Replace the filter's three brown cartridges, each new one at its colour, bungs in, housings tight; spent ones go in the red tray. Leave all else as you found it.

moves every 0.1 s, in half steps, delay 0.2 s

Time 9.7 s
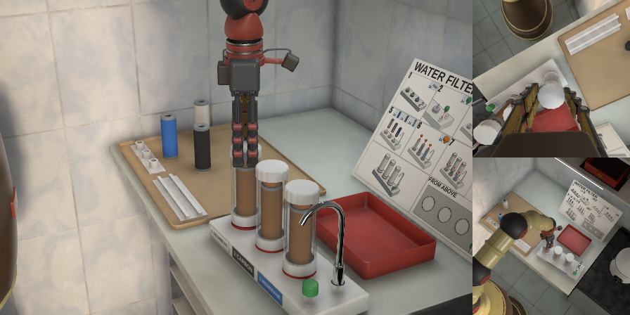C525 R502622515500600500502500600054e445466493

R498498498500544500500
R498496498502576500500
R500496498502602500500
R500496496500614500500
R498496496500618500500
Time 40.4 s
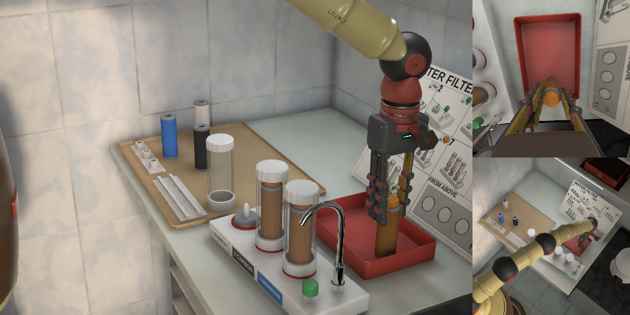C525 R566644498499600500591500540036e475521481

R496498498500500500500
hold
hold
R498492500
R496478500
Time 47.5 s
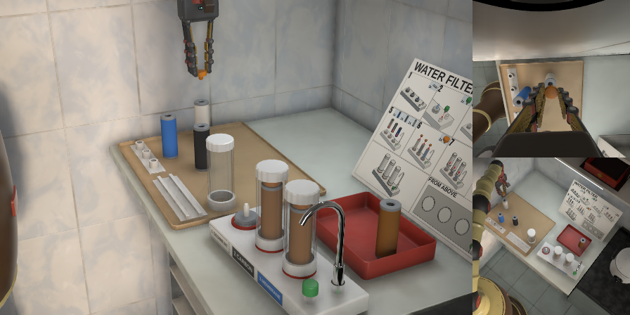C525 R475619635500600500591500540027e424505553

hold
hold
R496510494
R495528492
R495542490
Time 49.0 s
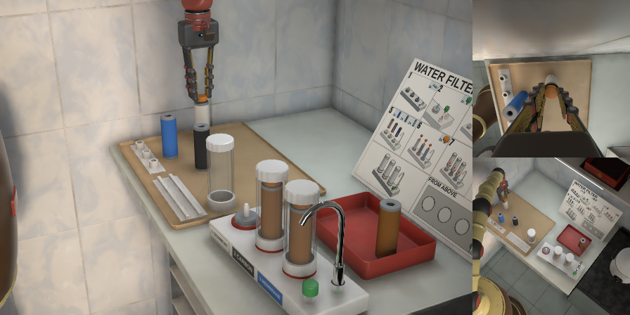C525 R475635634500600500591500540027e425515554

hold
R498496496500500500526
hold
hold
hold
hold
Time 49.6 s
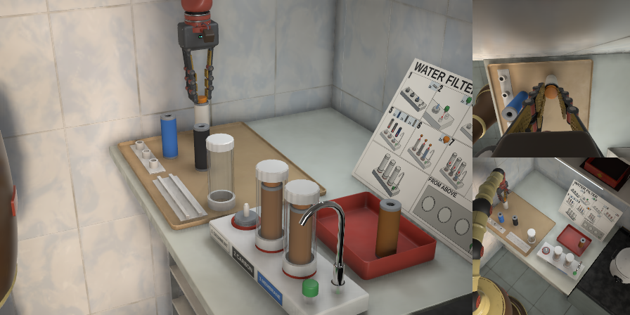C525 R475635634500600500591500540027e425515555

hold
hold
hold
hold
hold
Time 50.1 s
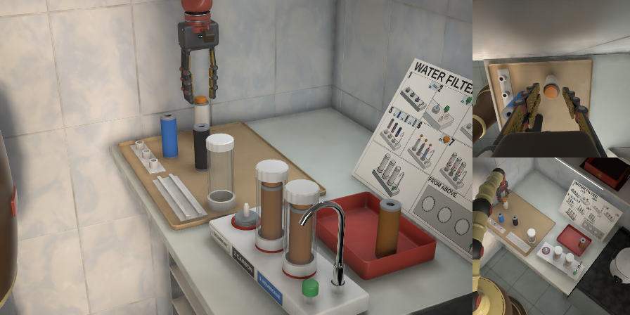C525 R475635634500600500591500540053e425515555

R498504496
R498518496
R498530494
R498532496
R498524496
R498508496
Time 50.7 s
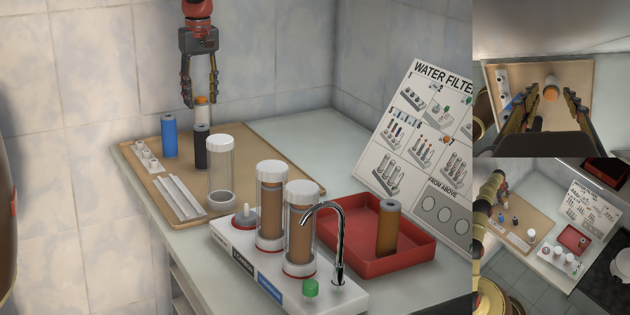C525 R475640634500600500591500540053e425519555

hold
R496494496
hold
R498496496502500500460
R498496496502500500460
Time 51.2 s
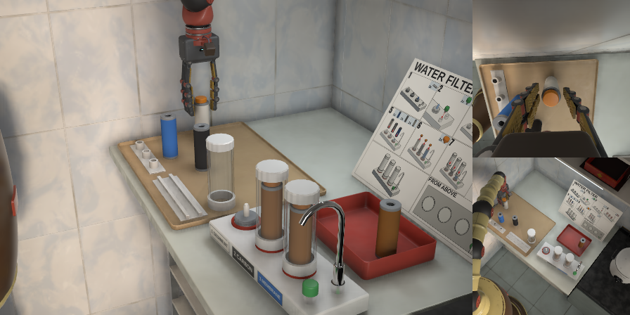C525 R475643634500600500591500540053e426522555

R498494496500500500460
hold
hold
R496496498500500500460
R498496498500500500460
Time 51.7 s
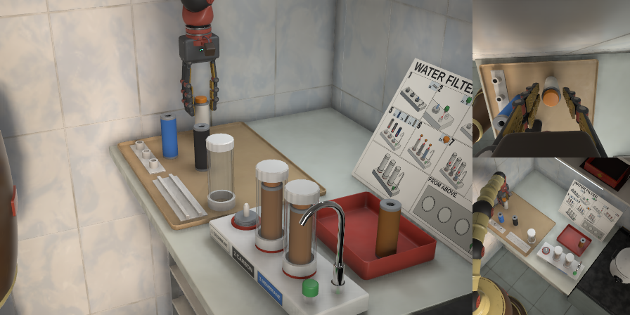C525 R475643634500600500591500540049e426521555

R498496496
hold
hold
R498484496
R498462496
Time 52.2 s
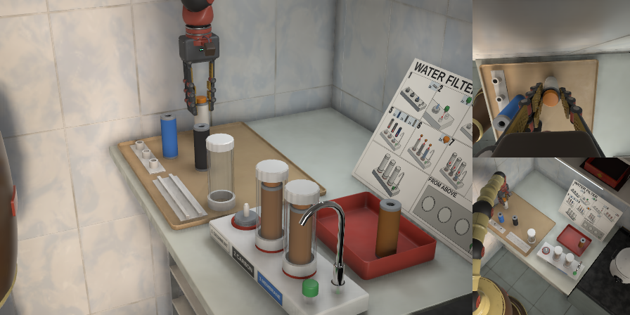C525 R475643634500600500591500540036e426522555

R499432492
R499412482
R504408462
R512416437
R517426415
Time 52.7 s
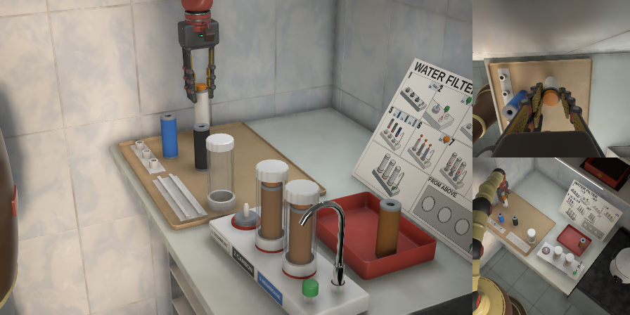C525 R475632632500600500591500540036e425510553

R522430407
R522434405
R522440401
R521450395
R523460393
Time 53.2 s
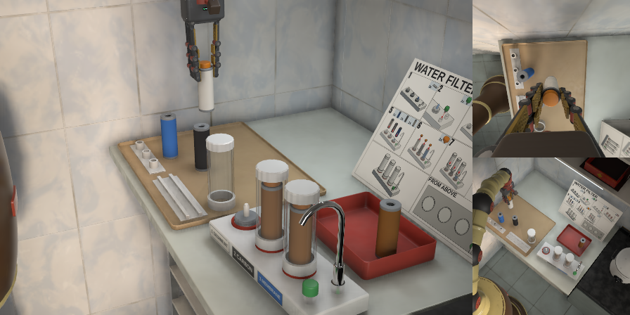C525 R480613612500600501591499540036e426484540

R523466389
R525468389
R525468389
R525470389
R525474387
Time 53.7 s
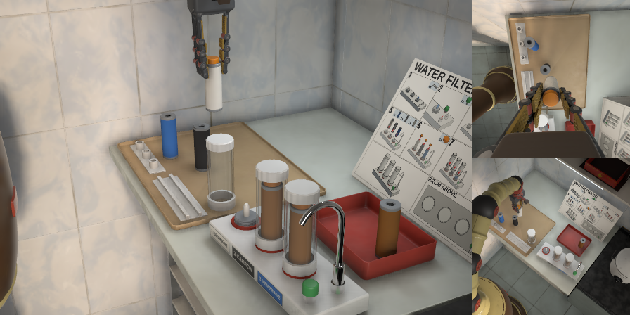C525 R486603584500600501591500540036e428467523

R525482387
R525490387
R525494385
R525502385
R523508387
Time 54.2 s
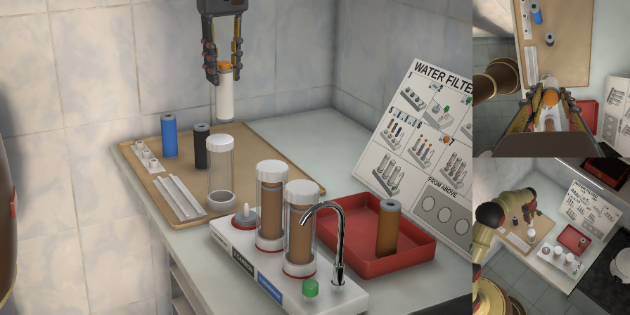C525 R493598555500600501591500540036e429458507

R523522393
R523540399
R518558411
R514566431
R509564454
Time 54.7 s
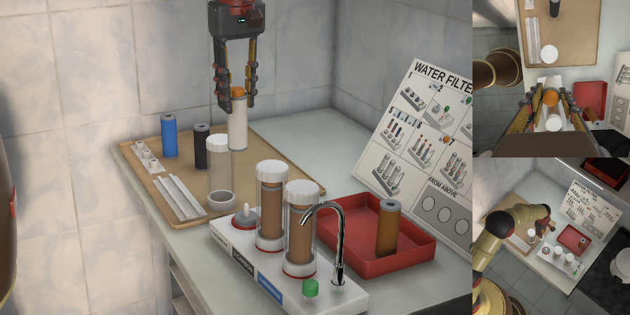C525 R499603526499600501591501541036e434457494

R503558478
R501540492
R496518498500500498500
hold
hold
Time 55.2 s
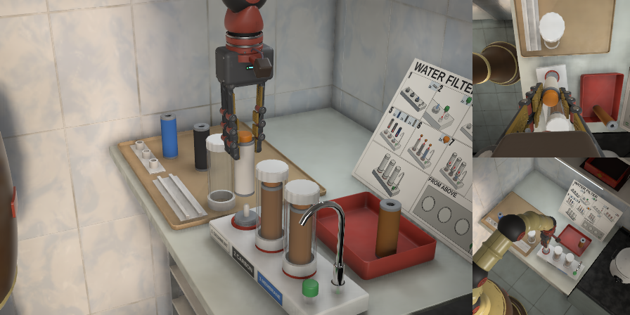C525 R502620515499600500591501541035e443466492

R498496496
hold
hold
R502498498
hold
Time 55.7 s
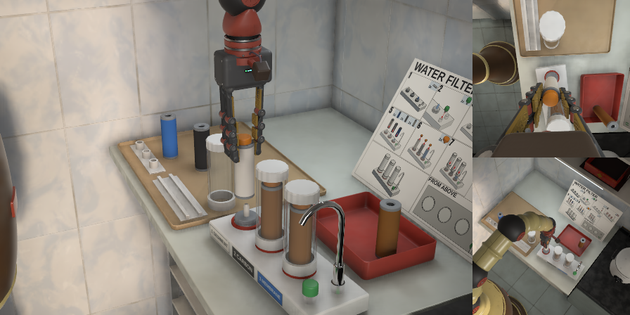C525 R501620515500600500591500540035e443466492

hold
hold
R498508498
R498518498
R498526498
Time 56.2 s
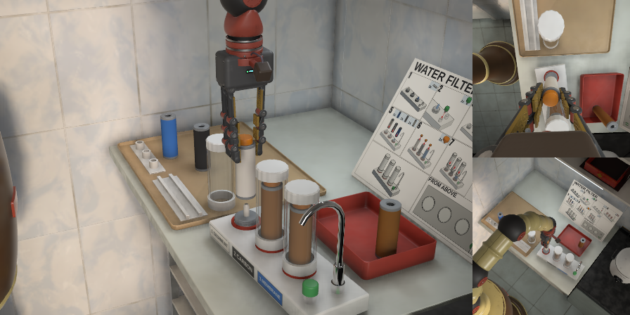C525 R502620515500600500591500540035e443466492

R500524500
R498526498
R498524498
R498520498
R498516498
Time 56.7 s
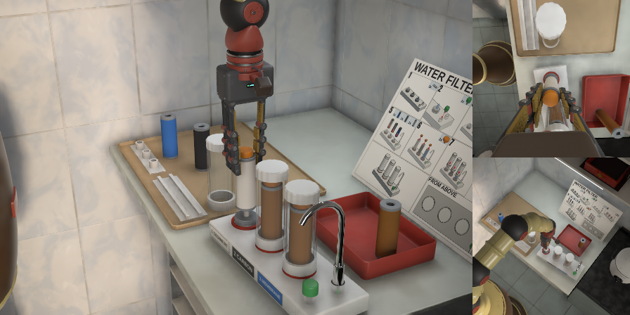C525 R502628516500600500591500540035e446471493

hold
hold
R496500498500500500520
hold
hold
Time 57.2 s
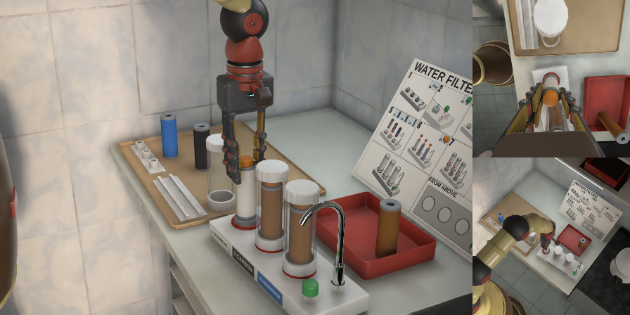C525 R502631516500600500591500540036e447474494

hold
hold
hold
hold
R498496496
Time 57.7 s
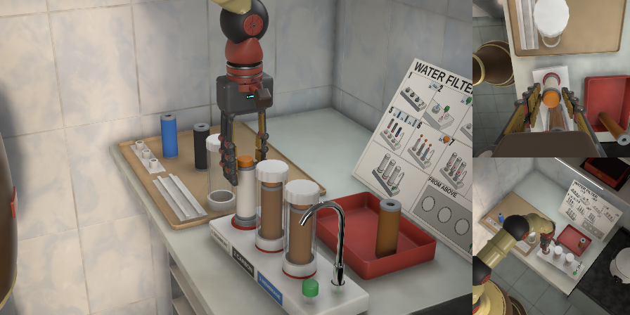C525 R502632516499600500591501540050e448475494

R500492496
R500478498
R498456498
R496430498
R496414500
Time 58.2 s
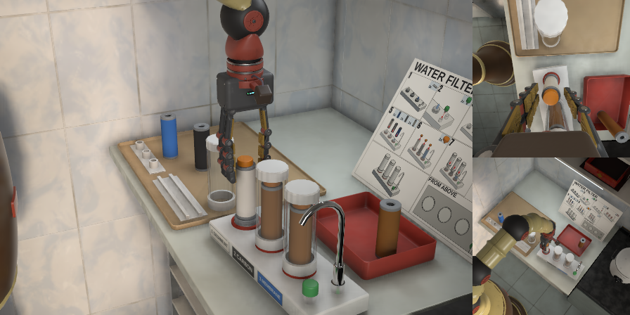C525 R502629516500600500591500540056e447473494

R495422508
R491444519500500500500
R481474541
R474492562
R467506580
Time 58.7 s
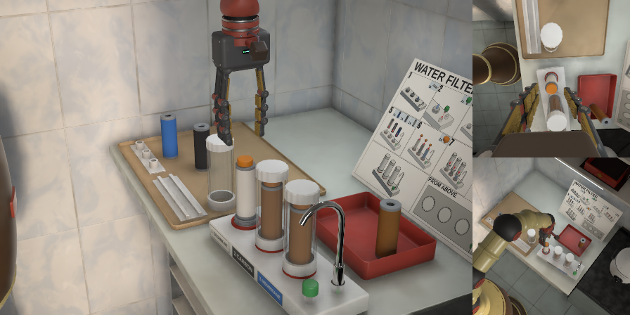C525 R500612519500600500591500540056e439461492

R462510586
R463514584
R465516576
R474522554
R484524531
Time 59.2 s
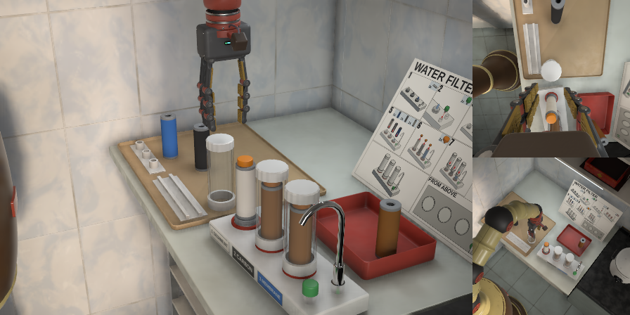C525 R492615541500600499592500540056e435464504

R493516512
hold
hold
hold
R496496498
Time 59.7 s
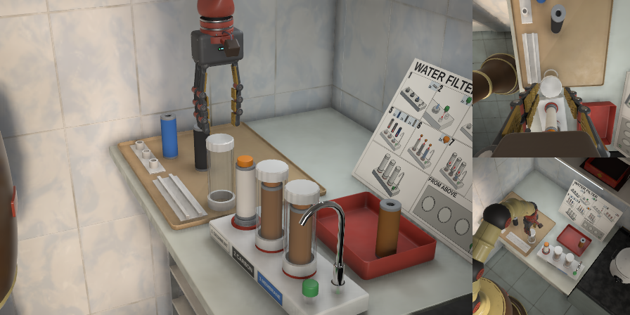C525 R489619548500600500591500540056e435468510

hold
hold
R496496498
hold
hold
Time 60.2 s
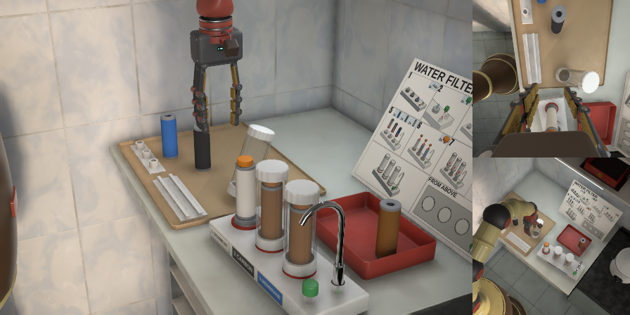C525 R489619548500600500591500540056e435467510

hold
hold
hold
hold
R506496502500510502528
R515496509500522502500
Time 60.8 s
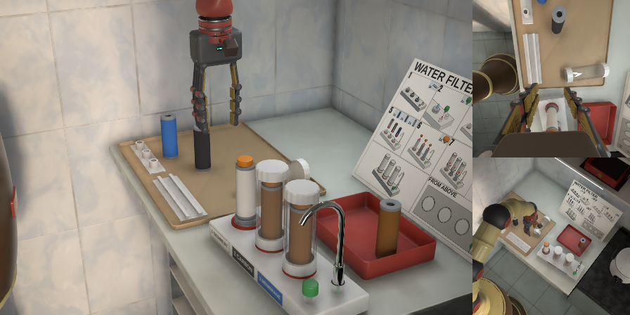C525 R489619548500600500591500540056e435467510

R529496516498528502500
R539496521498528502500
R546496525498530504500
R550496527498532504500
R554498530498532502500
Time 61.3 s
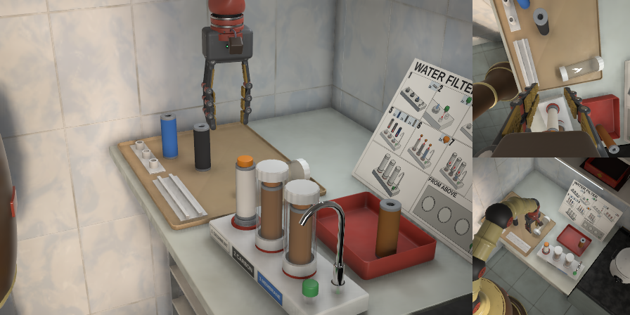C525 R495619551498600499597502523057e438471511

R554496530498534500500
R552496529498536502500
R552496529498536502500
R554496530496536502500
R554496530496536500500
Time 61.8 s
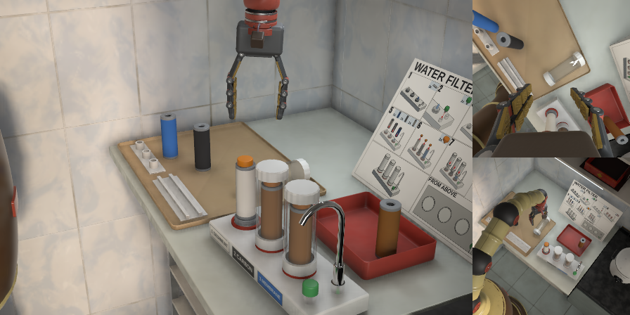C525 R510619560494600497599506491084e446482516

R548500527496536500500
R543504523496536502500
R531508518496536502500
R521516511496536500500
R512526505496534500500
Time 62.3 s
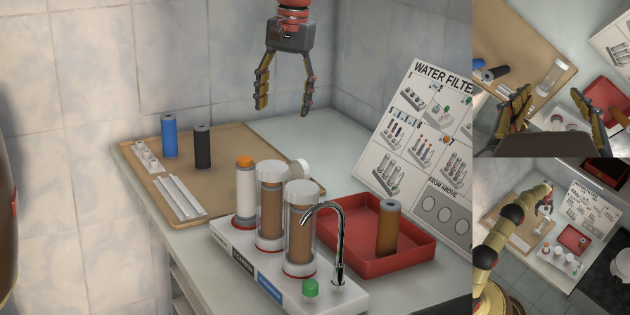C525 R524620568490599495590506458084e454497520

R506538500494534500500
R502550500494532500500
R500558498496532500500
R498556498496530500500
R496546496496528500500
